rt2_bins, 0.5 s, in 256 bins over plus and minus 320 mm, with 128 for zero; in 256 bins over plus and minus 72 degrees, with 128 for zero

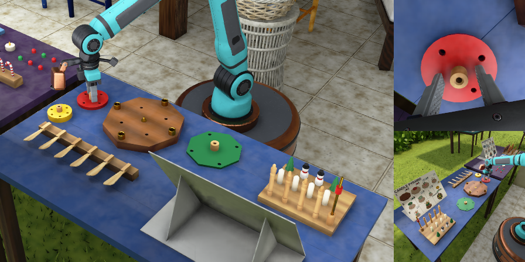R 687 -243 30, 0 0 -100, 55 83 0, 46. Camera 1942 958 1230, -67 -40 -62, -54 84 5

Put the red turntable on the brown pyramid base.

0 128 129 132 128 128 128 255
